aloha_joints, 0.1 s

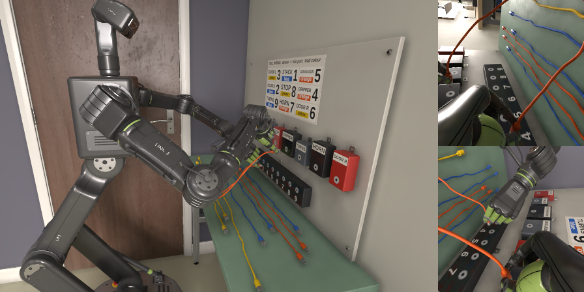R joints 50 29 -37 100 58 -66 -61, 591 -92 224, 70 0 -71, 0 100 -1, 3, tips 13 34 124, 17 57 126, 7 45 63, -10 43 56, -22 42 50. L joints 77 36 -98 93 49 -22 -25, 591 56 106, 71 0 -70, 0 100 0, 2, tips 12 -34 124, 17 -58 125, 7 -45 63, -11 -43 56, -22 -42 51. Torso joints 445. Base. Camera 176 -890 497, 23 93 -29, 97 -24 2
[1.335, 0.636, -1.716, 1.626, 0.854, -0.383, -0.440, 0.02, 0.012, -0.034, 0.124, 0.017, -0.058, 0.125, 0.007, -0.045, 0.063, -0.011, -0.043, 0.056, -0.022, -0.042, 0.051, 0.873, 0.508, -0.640, 1.745, 1.014, -1.154, -1.070, 0.03, 0.013, 0.034, 0.124, 0.017, 0.057, 0.126, 0.007, 0.045, 0.063, -0.010, 0.043, 0.056, -0.022, 0.042, 0.050, 0.445, 0.000, 0.000, 0.000]

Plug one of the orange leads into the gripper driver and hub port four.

[1.333, 0.636, -1.714, 1.627, 0.851, -0.384, -0.438, 0.00, 0.014, -0.040, 0.123, 0.016, -0.053, 0.124, 0.007, -0.044, 0.065, -0.011, -0.043, 0.057, -0.022, -0.042, 0.052, 0.872, 0.508, -0.640, 1.747, 1.012, -1.153, -1.069, 0.00, 0.016, 0.040, 0.123, 0.017, 0.052, 0.124, 0.007, 0.044, 0.065, -0.010, 0.043, 0.058, -0.021, 0.041, 0.052, 0.445, 0.000, 0.000, 0.000]
